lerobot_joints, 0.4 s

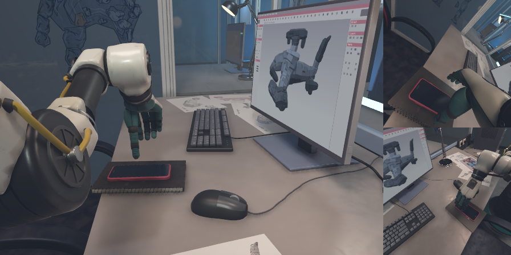R joints 27 18 81 14 -69 4, 582 -370 93, 2 -1 -100, 99 -12 2, 96, tips 15 -10 124, 21 103 125, 4 103 125, -13 104 122, -28 101 104. Torso joints 357. Camera -91 -410 342, 95 -12 -30, -13 -99 -3
{"j1.pos": 26.7, "j2.pos": 18.1, "j3.pos": 81.4, "j4.pos": 14.0, "j5.pos": -68.9, "j6.pos": 4.1, "grip.pos": 100, "thumb_x.pos": 14.7, "thumb_y.pos": -9.7, "thumb_z.pos": 123.5, "index_x.pos": 20.8, "index_y.pos": 103.1, "index_z.pos": 125.1, "middle_x.pos": 4.1, "middle_y.pos": 103.1, "middle_z.pos": 125.2, "ring_x.pos": -12.5, "ring_y.pos": 103.8, "ring_z.pos": 121.7, "little_x.pos": -27.7, "little_y.pos": 101.4, "little_z.pos": 103.9, "t1.pos": 357.3}

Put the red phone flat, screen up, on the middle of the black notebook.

{"j1.pos": 28.8, "j2.pos": 19.4, "j3.pos": 86.3, "j4.pos": 15.1, "j5.pos": -75.9, "j6.pos": 5.0, "grip.pos": 100, "thumb_x.pos": 14.8, "thumb_y.pos": -10.0, "thumb_z.pos": 123.7, "index_x.pos": 20.5, "index_y.pos": 103.1, "index_z.pos": 125.3, "middle_x.pos": 4.2, "middle_y.pos": 103.1, "middle_z.pos": 125.2, "ring_x.pos": -12.5, "ring_y.pos": 104.0, "ring_z.pos": 121.7, "little_x.pos": -28.0, "little_y.pos": 102.2, "little_z.pos": 103.3, "t1.pos": 357.3}
